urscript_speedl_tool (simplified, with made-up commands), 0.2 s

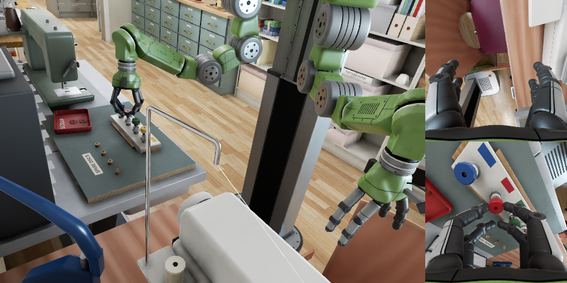R -246 524 1001, 0 99 -14, 100 0 -1, 21, tips 18 -18 147, 18 19 146, -18 9 143, -18 -9 143. L 366 443 458, 0 100 0, -93 0 -38, 126, tips 18 74 147, 18 -74 147, -18 -74 147, -18 74 147. Base. Camera 625, 6 52 85, 99 -12 0

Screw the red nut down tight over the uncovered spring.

right: speedl(in_tool([0.009, -0.037, 0.001, 0.31, -0.01, 2.18]), a=5)
right: rq_move(243)
right: set_thumb([0.002, -0.005, 0.003])
right: set_index([0.000, 0.008, 0.005])
right: set_middle([0.000, 0.005, 0.002])
right: set_ring([0.000, -0.005, 0.002])
left: speedl(in_tool([0.000, 0.000, 0.000, 0.00, 0.00, 0.00]), a=5)
left: rq_move(0)
left: set_thumb([0.000, 0.000, 0.000])
left: set_index([0.000, 0.000, 0.000])
left: set_middle([0.000, 0.000, 0.000])
left: set_ring([0.000, 0.000, 0.000])
set_base([0.000, 0.000, 0.00])
